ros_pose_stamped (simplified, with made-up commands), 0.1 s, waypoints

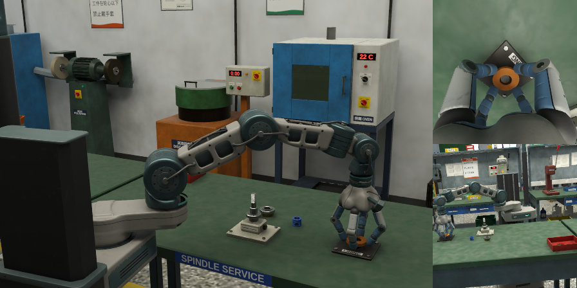R 378 -610 33, 0 1 -100, 12 99 1, 50, tips 0 -34 157, 37 0 157, 0 35 157, -32 0 157. Base. Camera -1013 -762 678, 89 37 -26, 37 -93 -2
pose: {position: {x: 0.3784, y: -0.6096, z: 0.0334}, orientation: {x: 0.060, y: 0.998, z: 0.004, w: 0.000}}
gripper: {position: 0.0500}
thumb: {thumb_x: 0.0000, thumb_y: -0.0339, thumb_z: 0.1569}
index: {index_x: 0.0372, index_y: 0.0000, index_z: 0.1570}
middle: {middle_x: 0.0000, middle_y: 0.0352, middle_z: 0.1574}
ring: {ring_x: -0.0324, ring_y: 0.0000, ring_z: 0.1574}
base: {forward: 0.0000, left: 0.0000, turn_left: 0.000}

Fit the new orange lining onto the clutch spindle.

pose: {position: {x: 0.3785, y: -0.5957, z: 0.0831}, orientation: {x: 0.056, y: 0.998, z: 0.000, w: 0.000}}
gripper: {position: 0.0356}
thumb: {thumb_x: 0.0000, thumb_y: -0.0241, thumb_z: 0.1537}
index: {index_x: 0.0221, index_y: 0.0000, index_z: 0.1524}
middle: {middle_x: 0.0000, middle_y: 0.0191, middle_z: 0.1519}
ring: {ring_x: -0.0167, ring_y: 0.0000, ring_z: 0.1510}
